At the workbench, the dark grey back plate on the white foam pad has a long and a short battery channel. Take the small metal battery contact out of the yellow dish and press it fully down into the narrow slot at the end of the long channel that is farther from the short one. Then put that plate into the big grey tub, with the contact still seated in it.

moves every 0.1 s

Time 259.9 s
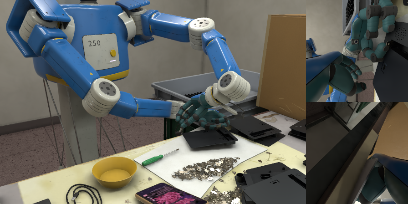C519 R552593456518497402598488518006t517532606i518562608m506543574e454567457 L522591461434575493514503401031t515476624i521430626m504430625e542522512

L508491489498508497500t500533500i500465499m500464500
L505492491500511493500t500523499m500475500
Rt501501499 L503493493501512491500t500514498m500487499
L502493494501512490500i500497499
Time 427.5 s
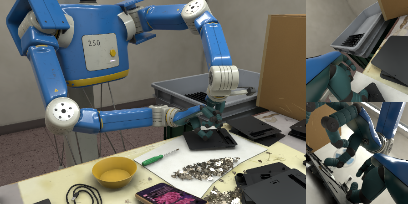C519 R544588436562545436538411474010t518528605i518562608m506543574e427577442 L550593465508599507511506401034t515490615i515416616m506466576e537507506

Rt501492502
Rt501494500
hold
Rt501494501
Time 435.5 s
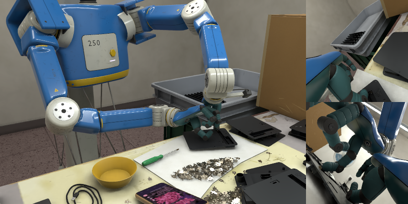C519 R544588436562545436538411474010t518528604i518562608m506543574e427577442 L547594466508599506511506401034t515490615i515416616m506466576e537507506

Rt501494502
Rt501493502
Rt500492503
Rt501494501
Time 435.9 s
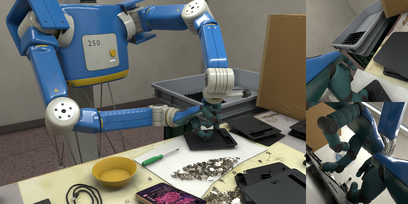C519 R544588436562545436538411474010t519527605i518562608m506543574e427577442 L547594466508599506511505401034t515490615i515416616m506466576e537507506

hold
hold
Rt500493501
Rt500494500
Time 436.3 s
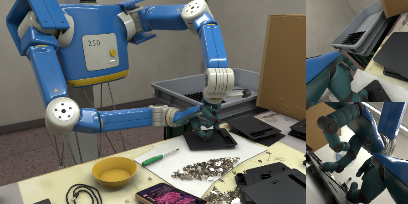C519 R544588436562545436538411474010t519528605i518562608m506543574e427577442 L547594466508599506511505401034t515490615i515416616m506466576e537507506

hold
Rt500494501
Rt501493502
Rt501492503
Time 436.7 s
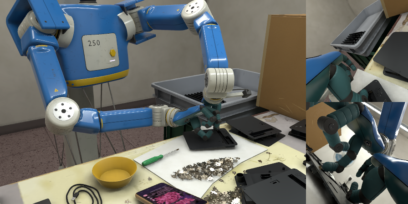C519 R544588436562545436538411474010t519528604i518562608m506543574e427577442 L547594466508599506511505401034t515490615i515416616m506466576e537507506

Rt501494501
Rt501494501
Rt500494501
hold
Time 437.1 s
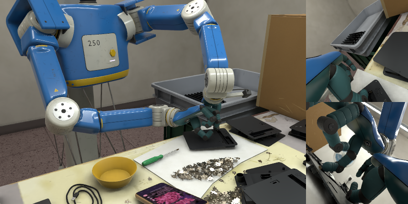C519 R544588436562545436538411474010t519527605i518562608m506543574e427577442 L547594466508599506511505401034t515490615i515416616m506466576e537507506

Rt500492503
Rt500494500
Rt500494501
hold
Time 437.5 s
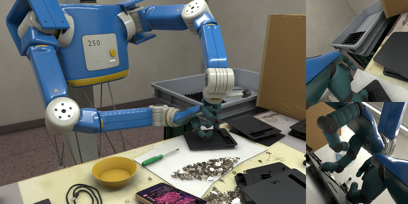C519 R544588436562545436538411474010t519527604i518562608m506543574e427577442 L547594466508599506511505401034t515490615i515416616m506466576e537507506

Rt502494502
Rt501493501
Rt501492502
Rt501494501 L501500500
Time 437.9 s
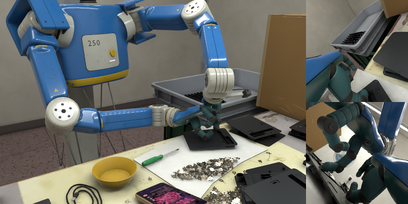C519 R544588436562545436538411474011t519527605i518562608m506543574e427577442 L547594466508599506511505401034t515490615i515416616m506466576e537507506

Rt500494501
L501500501
Rt500494502 L501499501
Rt500492502 L502499500
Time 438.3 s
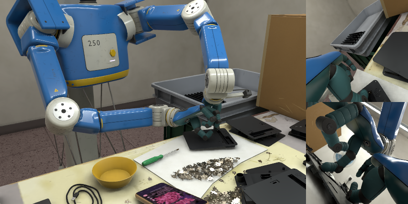C519 R544588436562545436538411474010t519527605i518562608m506543574e427577442 L548595466508599506511506401035t515491615i515416616m506466576e537508506

Rt500494500
Rt500494500
Rt501495501
hold
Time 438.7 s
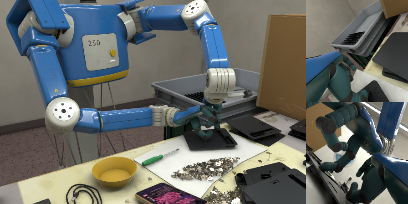C519 R544588436562545436538411474010t519528604i518562608m506543574e427577442 L548595466508599507511506401035t515491615i515416616m506466576e537508506

Rt501493501
Rt500494501
Rt500493501
hold
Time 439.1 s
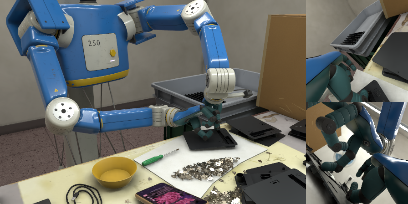C519 R544588436562545436538411474010t519528604i518562608m506543574e427577442 L548595466508599507511506401035t515491615i515416616m506466576e537508506

L500500500
Rt500492503
Rt501494501
Rt501495501
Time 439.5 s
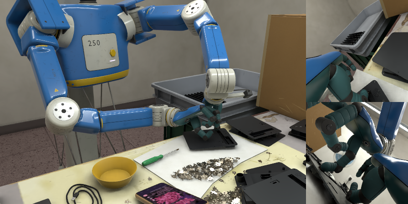C519 R544588436562545436538411474011t519527605i518562608m506543574e427577442 L548595466508599506511506401035t515490615i515416616m506466576e537508506

hold
Rt500494501
Rt500493501
hold
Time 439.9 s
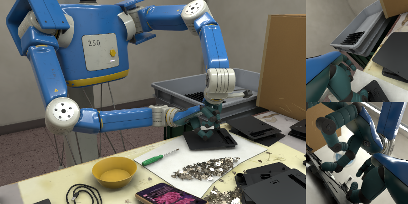C519 R544588436562545436538411474010t519528604i518562608m506543574e427577442 L548595466508599506511506401035t515490615i515416616m506466576e537508506

Rt500494501
Rt500494502
hold
hold
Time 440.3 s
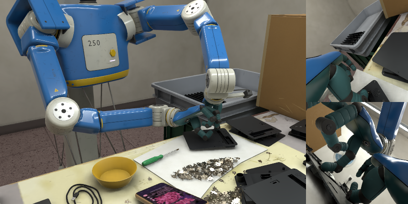C519 R544588436562545436538411474010t519527605i518562608m506543574e427577442 L548595466508599506511506401035t515490615i515416616m506466576e537508506

Rt500492502
Rt500494501
hold
Rt500494501
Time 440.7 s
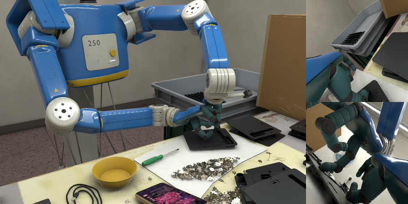C519 R544588436562545436538411474011t519527605i518562608m506543574e427577442 L548595466508599506511506401035t515490615i515416616m506466576e537508506

Rt500492502
Rt500494500
Rt500495501
Rt500495501
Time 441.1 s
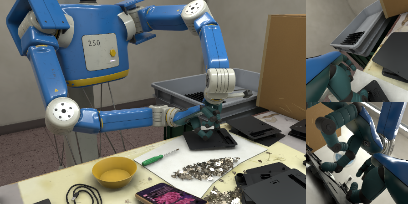C519 R544588436562545436538411474010t518527605i518562608m506543574e427577442 L548595466508599506511506401035t515490615i515416616m506466576e537508506

Rt501494501
hold
Rt500492502
Rt500494502
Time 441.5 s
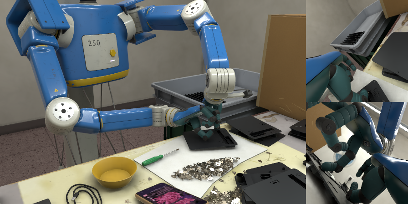C519 R544588436562545436538411474010t519528605i518562608m506543574e427577442 L548595466508599506511506401035t515490615i515416616m506466576e537508506

Rt500492503
Rt500494500
Rt500495500 L499500500
Rt500494500 L498500500
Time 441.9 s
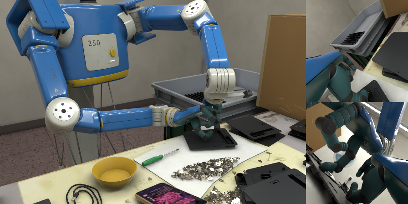C519 R544588436562545436538411474011t519527605i518562608m506543574e427577442 L548595466508599506511506401035t515490615i515416616m506466576e537508506

Rt501494501 L498499500
Rt501493502 L498499500
hold
Rt500494502 L499500501
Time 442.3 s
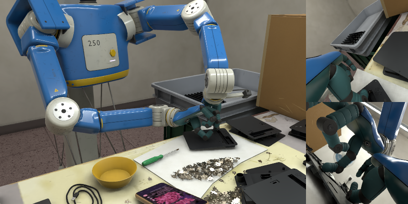C519 R544588436562545436538411474010t519527605i518562608m506543574e427577442 L547595466508599506511506401035t515490615i515416616m506466576e537508506

Rt500493501
Rt500492502
Rt500494501 L501499501
hold
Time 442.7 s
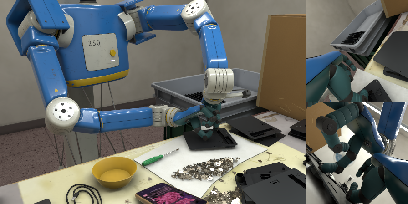C519 R544588436562545436538411474011t519527605i518562608m506543574e427577442 L547595466508599506511506401035t515491615i515416616m506466576e537508506

Rt500494501 L502499501
Rt500494501
Rt500493501
Rt500492502 L501500501
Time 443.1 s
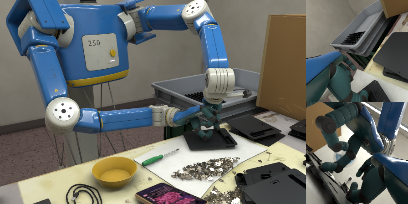C519 R544588436562545436538411474010t519527605i518562608m506543574e427577442 L548595466508599506511506401035t515491615i515416616m506466576e537508506

Rt500494501
hold
Rt500495501
hold
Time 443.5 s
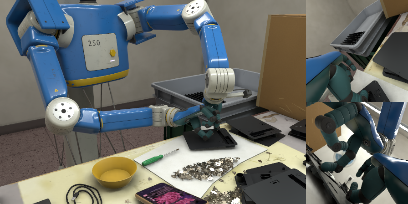C519 R544588436562545436538411474010t519527605i518562608m506543574e427577443 L548595466508599506511505401035t515491615i515416616m506466576e537508506

Rt500494501
Rt500493501
hold
Rt500494501
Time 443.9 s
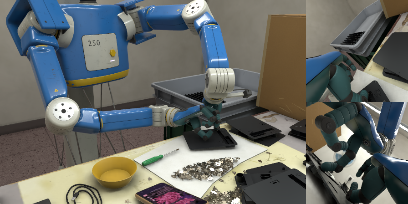C519 R544588436562545436538411474010t519527605i518562608m506543574e427577443 L548595466508599506511505401035t515491615i515416616m506466576e537508506

hold
Rt500494501
Rt500494502
Rt499492503
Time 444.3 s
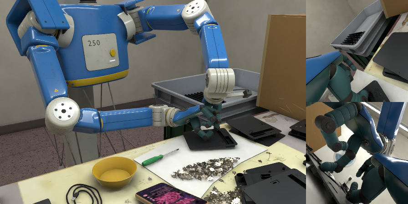C519 R544588436562545436538411474010t519527605i518562608m506543574e427577443 L548595466508599506511505401035t515491615i515416616m506466576e537508506

Rt500494501
hold
hold
Rt499494501
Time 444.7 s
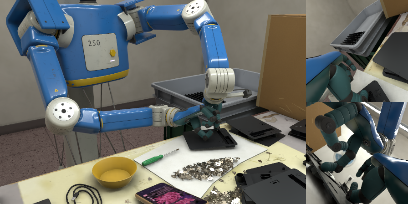C519 R544588436562545436538411474010t519527605i518562608m506543574e427577443 L548595466508599506511505401035t515491615i515416616m506466576e537508506

Rt499493501
Rt499492503
Rt500494501
hold
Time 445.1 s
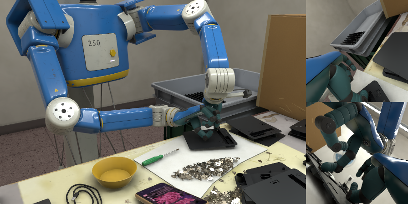C519 R544588436562545436538411474011t518527605i518562608m506543574e427577443 L548595466508599506511505401035t515491615i515416616m506466576e537508506

hold
Rt500495501
Rt500494501
Rt500494502
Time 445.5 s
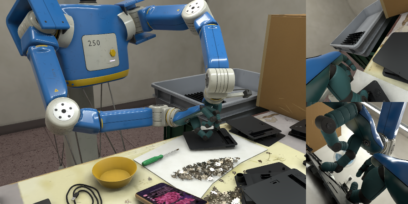C519 R544588436562545436538411474010t519528605i518562608m506543574e427577443 L548595466508599506511505401035t515491615i515416616m506466576e537508506

hold
Rt499492503
Rt500494501 L499499500
hold
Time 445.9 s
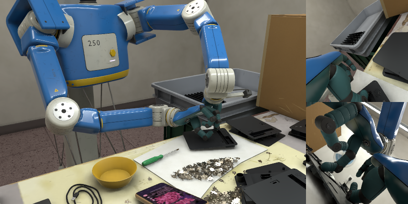C519 R544588436562545436538411474011t519527606i518562608m506543574e427577443 L548595466508599506511505401035t515491615i515416616m506466576e537507506

Rt499492502 L498499500
Rt500494500 L498499500
L498499500
L498499501
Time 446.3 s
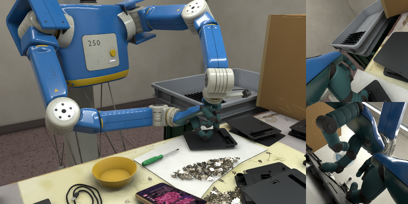C519 R544588436562545436538411474011t518527605i518562608m506543574e427577442 L547595466508599507511506401035t515491615i515416616m506466576e537507506

hold
Rt500494502 L500500502
hold
Rt499492503 L501499502
